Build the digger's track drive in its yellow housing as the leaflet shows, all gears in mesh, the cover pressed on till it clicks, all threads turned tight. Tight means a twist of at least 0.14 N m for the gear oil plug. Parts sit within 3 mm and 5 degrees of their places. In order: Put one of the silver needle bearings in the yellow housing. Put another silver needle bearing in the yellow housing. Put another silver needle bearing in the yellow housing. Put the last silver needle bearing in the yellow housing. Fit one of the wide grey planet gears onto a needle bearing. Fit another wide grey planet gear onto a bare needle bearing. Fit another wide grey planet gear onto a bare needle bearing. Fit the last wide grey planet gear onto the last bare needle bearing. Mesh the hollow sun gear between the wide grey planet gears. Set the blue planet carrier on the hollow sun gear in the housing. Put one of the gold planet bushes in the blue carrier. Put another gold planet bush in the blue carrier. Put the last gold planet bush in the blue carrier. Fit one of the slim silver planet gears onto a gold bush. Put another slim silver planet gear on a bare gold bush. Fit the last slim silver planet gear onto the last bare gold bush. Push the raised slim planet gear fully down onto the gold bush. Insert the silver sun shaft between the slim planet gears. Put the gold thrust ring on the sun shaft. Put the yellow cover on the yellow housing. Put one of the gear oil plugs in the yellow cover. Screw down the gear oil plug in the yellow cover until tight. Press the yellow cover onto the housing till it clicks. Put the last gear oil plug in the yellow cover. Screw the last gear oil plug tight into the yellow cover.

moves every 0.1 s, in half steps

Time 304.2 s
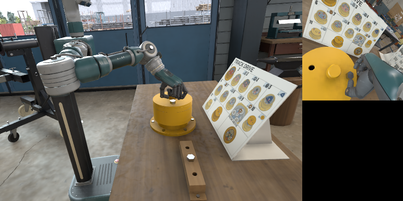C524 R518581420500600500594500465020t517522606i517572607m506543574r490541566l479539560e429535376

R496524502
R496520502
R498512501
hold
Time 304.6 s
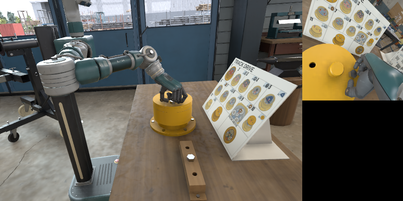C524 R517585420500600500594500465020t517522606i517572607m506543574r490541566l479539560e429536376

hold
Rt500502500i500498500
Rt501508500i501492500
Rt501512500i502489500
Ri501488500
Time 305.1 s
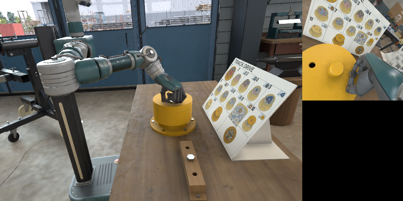C524 R517585420500600500594500465009t517530607i518564608m506543574r490541566l479539560e429536376

Rt500504500i500495500
Rt500499498i501496497m500500499r500500499l500500499
Rt501510493i503486491m500500497r500500497l500500498
Rt502521487i505478484l500500497
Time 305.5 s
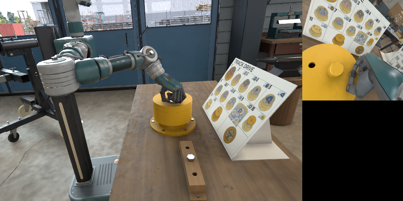C524 R517585420500600500594500465009t518529606i518562607m506543572r490541564l479539559e429536376

Rt503525486i505476483m500500497r500500497
R497494503t503526484i506473481m500500497r500500497l501500497
R497490503t503527484i506472481m500500497
R497488503i506472480m500500497r500500497l501501498
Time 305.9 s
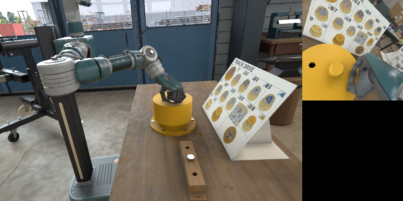C524 R517585420500600500594500465007t517530607i518563609m506543569r491540561l479539555e429536376

R497484503m500500497r499500497l500500498
R497482503
R497480503t504526481i507472477m500500497r500501497l500500498
R497480503
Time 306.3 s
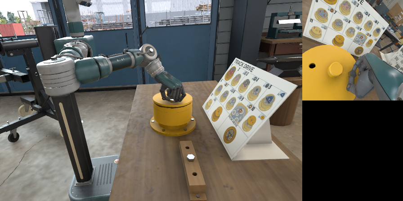C524 R517583421500600500594500465007t517531608i518563609m506543565r490541558l479540553e429535376

R496490502500500500500
R500494500m500501498r499501499l500501499
hold
hold
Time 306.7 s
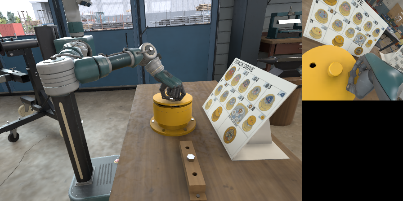C524 R517582420500600500594500466008t518531607i518563609m506544563r490542557l478541552e428535376

Rm500501499r500501499l500501499
R499498503
R499502503
R498504501
R499502503
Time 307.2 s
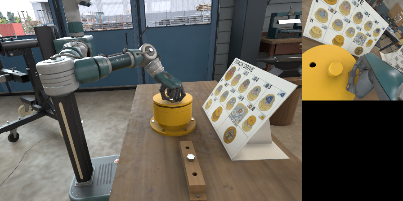C524 R517583420500600500594500466008t518531608i518563609m506545562r490543556l478542551e429535376

R501500502500498500500
R503500503500496500500
R503500503500494500500
R503498503502494499500
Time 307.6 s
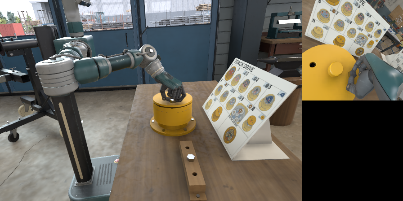C524 R518584420500600500595499469008t518531607i518563609m506545562r490543556l478542551e428535376

R503498501500496500500
hold
R499496503500500500500
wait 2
R499498503
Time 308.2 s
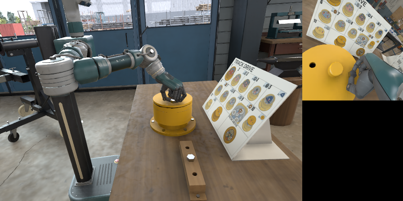C524 R518584420500600500596500471008t518531607i518563609m506545562r490543556l478542551e428535376

R499504503t502522489i505477484
Rt501508497i502491496
Rt500499500i500501500
R499500503
Rt500498500i499503500
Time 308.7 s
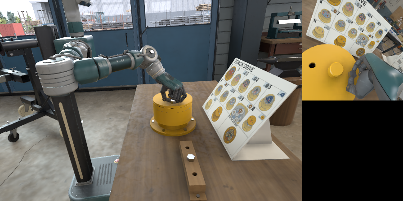C524 R518584420501600500596500471010t517529608i518564609m506545562r490543556l478542551e428535376

Rt500498500i499503500
Rt500494500i499506499m500499502r500499501l500499501
Rt499491500i499507499m500499506r500497503l500500503
Rt499493500r500498506l500499504
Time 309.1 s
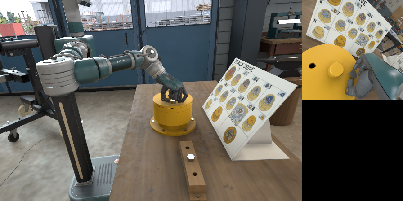C524 R518584421500600500596500471020t517522608i517570609m506544566r490540558l478541553e428535376

Rt500498498i500502499m500500506l501497504
Rt500502498m500500506r500500503l501498505
Rt500502499r500500502
R496496502t500498500i500503500m500500504r500500502
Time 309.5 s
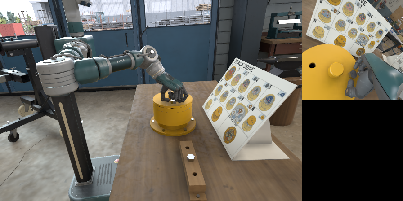C524 R518584420500600500596500470021t517522606i517571608m506544573r490540563l479539558e428535376

R496478502t499494501i499506500r500500502l500500502
R497456503r500500502
R497434512500506500500t499497500r500500502
R498426525500512500500
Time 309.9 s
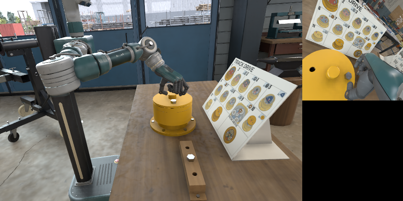C524 R518575422501600500595500468029t516516607i516577608m506544574r490540565l478539560e429535376

R497444549500516500500
R497474569498518501500
R499504564498516501500e559506520
R500520544498512501500e537504514
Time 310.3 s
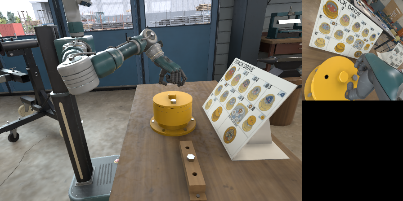C524 R518571433500600500590499457029t516517607i516577608m506544574r490540566l478539560e442537380

R497516519500506500500
R495508509
R496500502
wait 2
Rt501498504i500503505m500500504
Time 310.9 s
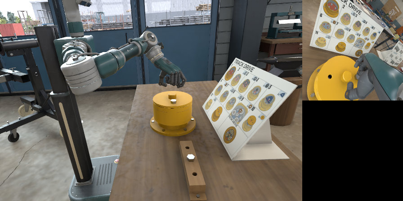C524 R518573435500600500590500456029t516517607i516577608m506544574r490540566l478539560e444537381

Rt504491512i501512514m499504522
Rt501482516i503522516m499523542
Rt498476512i505522510m500554544
Rt498481505i505512504m501553528
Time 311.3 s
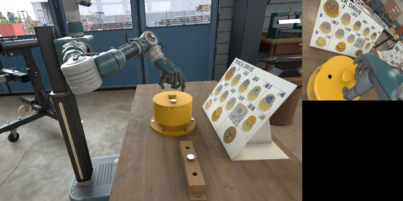C524 R518573435500600500590500456068t517499623i518599624m505565616r490540566l478539560e444537381

Rt499489500i505506500m501540509
Rt499496499m501518500
hold
Rt499499500
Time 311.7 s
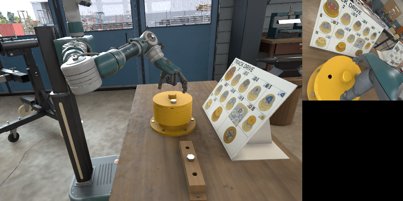C524 R518573435500600500590500456096t515489623i523605624m506606625r490540566l478539560e444537381

Rm500501500
hold
R499500503t500510501i500492501m500494500
R499504503t500512501i500486501m500488500
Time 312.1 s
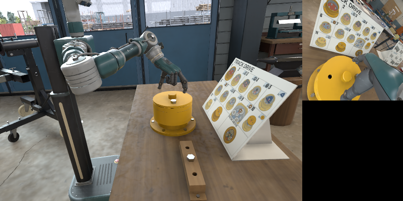C524 R518573435500600500590500456096t515490624i523603625m506605625r490540566l478539560e444537381

R499506503t500511501i500486501m500488500
R498508501t500511500i500489500m500488500
R496508502t500513500i500489500m500488500
R496508502t500512500i500489500m500488500
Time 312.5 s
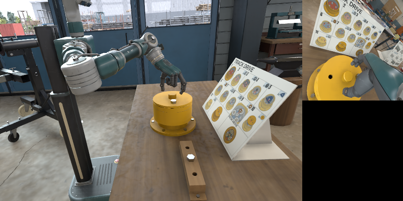C524 R518574435500600500590500456067t515506624i523586626m506589625r490540566l478539560e443538381

R499506503t500511500i500490500m500488500
R499508503t501511500i500496500m500495500l501500499
R499508503t500499500m500499500l501500500
R498506501t500501500i500499500m500497500
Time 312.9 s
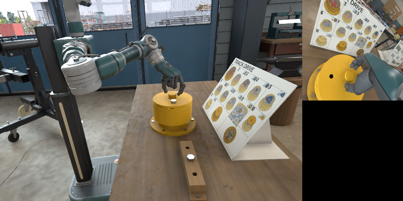C524 R518576435500600500590500456046t515517624i523578626m506580625r490540566l479539559e443538381

R498506501t501514497i500490498m500491498r500500499l500500499
R499506503t500501500i500499500m500499500r500500501l500501500
R499508503t500499500m500500501l500500501
R499508503t499493501m500503501r500500501l500500501
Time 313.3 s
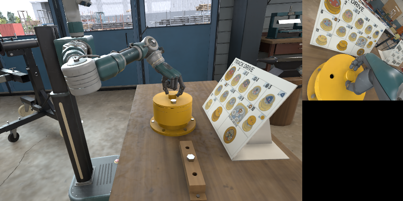C524 R519578435500600500590500456041t515520624i523575625m506577625r490540566l479539560e443538381

R498508501
R496506502
R496504502
hold
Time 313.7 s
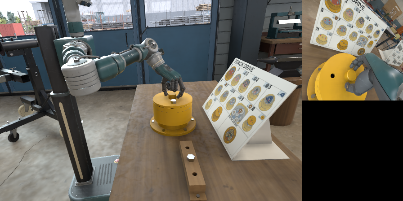C524 R518580435500600500590500456045t515517624i523577626m506577625r490540566l479539560e443539381

hold
Rt500503500i500497500m500498500
Rt500509500i500492500m500492500
Ri500491500m500491500
Rt501512498i500494499m500495499r500500499l500500499
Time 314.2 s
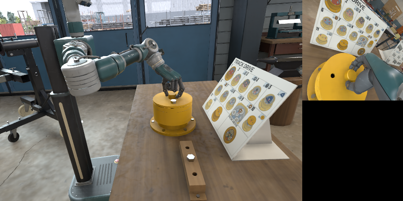C524 R518580435500600500590500456032t515523624i523570626m506571625r490540566l479539560e443539381

Rt503529490i499487496m500488495r500500497l500500497
Rt505545478i498479492m499480490l501500497
Rt506548474i497476491m499477489r500500497
Rt506548474i497475490m499475489r500500497l501501497
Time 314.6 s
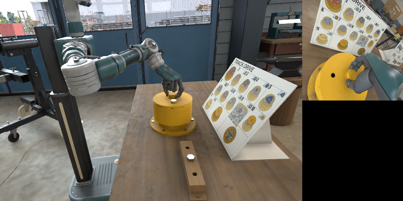C524 R518580435500600500590500456027t515527624i524568625m506570624r490540563l479539557e443539381

Rr500500497
Rr500500497
Rt505545476i495477492m499476490r500500497l500500498
R501498502t504541480i495480493m499479491l500500498
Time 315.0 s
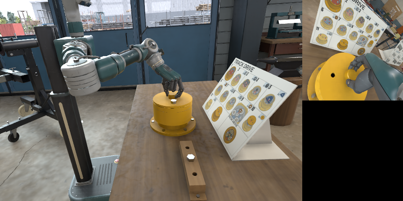C524 R518580435500600500590500456026t516527624i526567624m507570625r490540560l479540554e443539381

Rt504539482i495481494m499480492r500501497l500500498
R501502502t504538483i496482494l500501498
R500510500t504536484m499481492
R500520500t504536485i497483495m499482493r499501499
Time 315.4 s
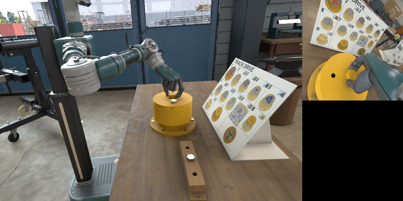C524 R518580435501600500590499456027t515527624i524568625m506570624r490541557l478541552e443539381

R500530500t505536485l500501499
R500538500t505537484i498483494r500502499
R500540500
Rt505540482i497482494m500481493
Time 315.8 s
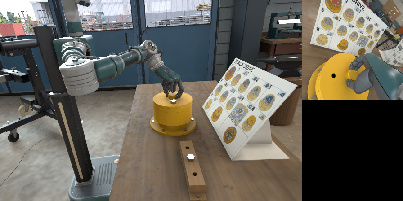C524 R518581435502600501590498456026t515526624i524566624m506569624r490542556l478542551e443539381

Rt506545478i496480493m500479492
Rt506547476i496479492m500478491r499501500
R499532498t507547475i497478492
R499516498
R499500498t507546476
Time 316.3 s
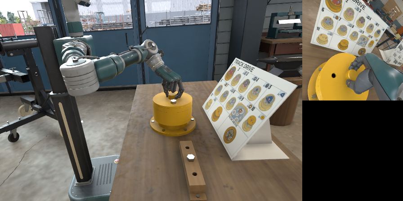C524 R518581435501600501590500456026t515526624i524566624m507569624r490543556l478542551e443539381

R500492500t506545477i497479493
R498488501t505544479i497481493m499480492
Rt505542481i497482494m499481493
Rt504539483i497484495m499483494
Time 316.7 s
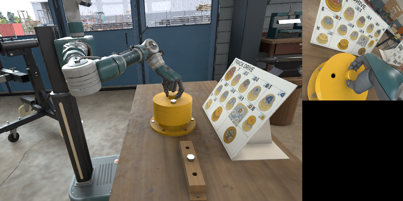C524 R518580435500600500590500456027t515526624i525566625m507569624r490543556l478542551e443539381

Rt504536485i497485495m499484494
Rt503534486i497486495m499485494
Rt503530489i497488496m499486495
R500492500
R500496500t502525492i498490497m500489496
Rt501510498i500496499m500496499
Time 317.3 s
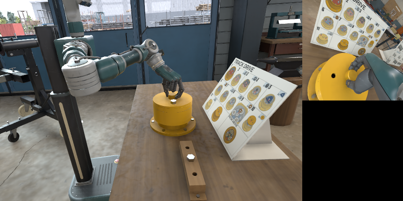C524 R518580435500600500590500456028t515525624i524567625m506569625r490543556l478542551e443539381

Rt501500500i501500500m500501500
Rt500499500i500501500
Rt500500499i500502500m500502500
Rt500499499i500503500m500503500
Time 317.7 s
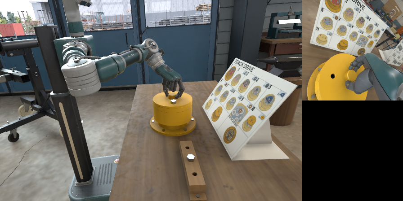C524 R519580435500600500590500456032t516522624i525568625m506571625r490543556l478542551e443539381

Rt500496499i500506500m500505500r500499501l500500501
Rt500491500i499509500m500509500r500498503l500498504
Ri499507500m500506500r501497504l500499503
Rt500496500m500502500r500498506l501498505
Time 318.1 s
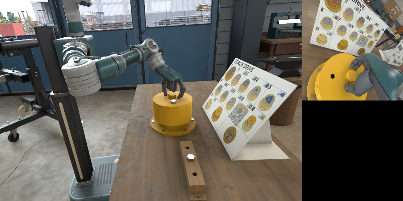C524 R519580435500600500590500456049t515514624i524577625m506579625r490541560l478540554e443539381

Rt499500500r500500504l500500503
Rr500500503l500500503
R496498502r500500502l500500502
Rr500500502
R496496502r500500502
R497484503r500500502l501500501
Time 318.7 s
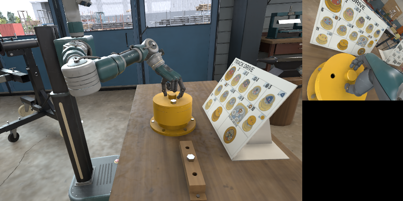C524 R518580435500600500590500456048t515515624i524577625m506578625r490540565l478540558e443539381

R499470503
R499462503
R496462502l500499501
R496474502
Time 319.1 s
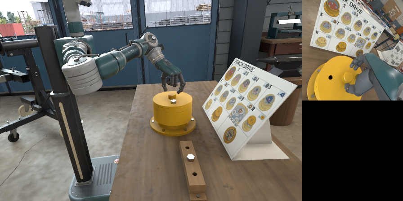C524 R519573435500600500590500456047t515515624i524577625m506578625r490540566l479540559e444538381

hold
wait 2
Rt500500501i499501501
Rt500495502i498508502m500490496
Rt500485501i495517501m499476482
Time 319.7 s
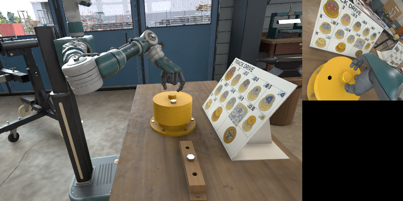C524 R519572435500600500590500456049t515514625i523580626m506576624r490540566l478539560e444538381

Rt500477499i494523498m500468462
Rt501478498i494520497m500477457
Ri496512497m501490469
hold
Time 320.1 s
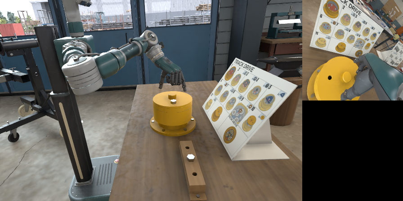C524 R519572435500600500590500456070t515490623i516606624m506544579r490540566l478539560e444538381

Ri499500500m500500495
hold
Rm500500499 B500500499
B501504492
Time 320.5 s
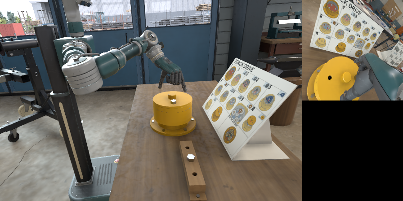C524 R518572435500600500590500456072t516488623i515605624m506544574r490540566l478539560e444538381

B504510478
B507518461
B510525447
B512531436
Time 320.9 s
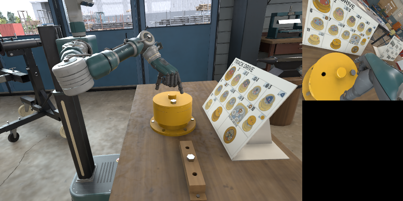C524 R513572429500600500585500447072t516488623i515605624m506544574r490540566l478539560e435538383

B513533430
B513533428
B513532432
B511528439
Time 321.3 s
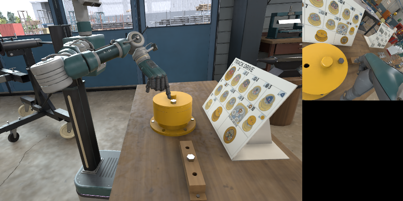C524 R501572419500600500572500431072t516488623i515605624m506544574r490540566l478539560e414538390

B509523451
B506516466
B503508483
hold
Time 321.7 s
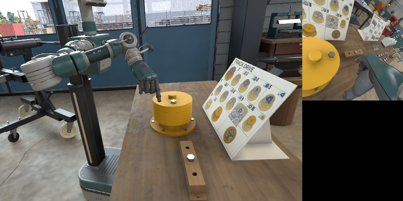C524 R494572415500600500564500423072t516488623i515605624m506544574r490540566l478539560e404538396

hold
hold
hold
hold
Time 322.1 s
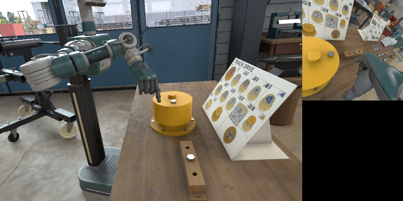C524 R494572415500600500565500424072t516488623i515605624m506544574r490540566l478539560e404538396

hold
hold
hold
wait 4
R510508483500498500500t499507502i500498501
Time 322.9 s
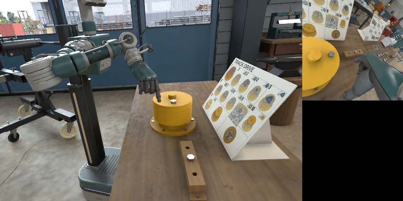C524 R494572415500600500565500424072t516488623i515605624m506544574r490540566l478539560e404538396

R522518460500494500500t500513502i500493502
R534528439500490500500t500515500i500489501
R540534426500486500500t500512497i500488501
R545538419499484498500t500509492i500489495
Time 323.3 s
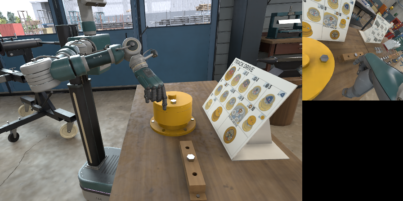C524 R500578403499600500569501428050t516504624i515594626m506544574r490540566l478539560e404539396

R546538416499484498500t500510485i500488488
R546540416499484498500t500510486i500488483
R546540416501482497500t501510489i501490487
R546542415501482497500t500505495i500497493
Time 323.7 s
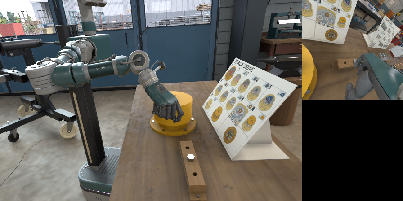C524 R510586385499600500578501437030t516516608i516578609m506544574r490540566l478539560e407542396

R546540416499482498500t501504498i501497498
R545542419498484496500t500501499
R543542424498486496500t500507499i501493498m500500499r500500499l501500499e557518510
R534538439499490498500t500501500i500498500m501500500r500499500l501500500e553514512
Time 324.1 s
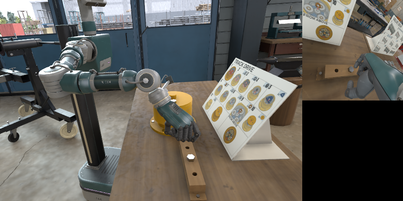C524 R520596368499600501584501446024t516520606i517574607m506544574r490540566l479539560e417545398

R525528458499492498500t501505499i501494498m500500499r500500499l500500499e544512511
R514516481t500497500i499502501m500500501r500500501l500500501
Ri500502501
R499498503t500497501
